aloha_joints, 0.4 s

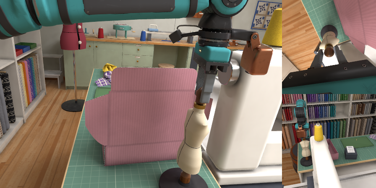R joints 0 5 79 0 96 8, 700 -1 309, 0 0 -100, 13 99 0, 40. Camera 472 -449 487, 15 92 -37, 99 -13 8
[0.000, 0.086, 1.370, -0.003, 1.681, 0.131, 0.36]

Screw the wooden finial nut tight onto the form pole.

[0.000, 0.086, 1.368, -0.003, 1.683, -0.069, 0.24]
